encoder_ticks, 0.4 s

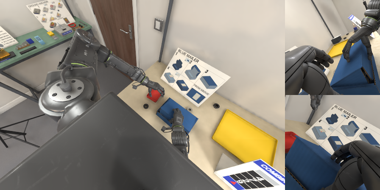R joints -11 11 -39 108 -19 -34 38, 389 32 966, 29 33 -90, 89 24 38, 64, tips 13 1 104, 18 77 105, 4 78 104, -10 76 102, -23 73 92. L joints 79 64 -127 100 10 31 59, 405 188 1035, -4 -48 -88, -42 80 -42, 72, tips 12 3 104, 18 -82 105, 4 -82 105, -10 -82 102, -24 -82 89. Torso joints 947. Base. Head 42 60. Camera 101 47 1601, 37 33 -87, 67 -75 0
1918,2171,1602,3273,1827,1667,2483,64,13,1,104,18,77,105,4,78,104,-10,76,102,-23,73,92,2944,2771,598,3182,2163,2397,2723,72,12,3,104,18,-82,105,4,-82,105,-10,-82,102,-24,-82,89,947,0,0,2048,2524,2731

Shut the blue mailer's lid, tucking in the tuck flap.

1921,2173,1602,3269,1832,1665,2483,49,11,7,104,17,77,105,4,75,105,-10,76,102,-24,73,92,3167,2745,453,3263,1798,2336,3014,72,12,3,104,18,-81,106,4,-82,105,-10,-83,102,-24,-82,89,947,0,0,2048,2522,2731
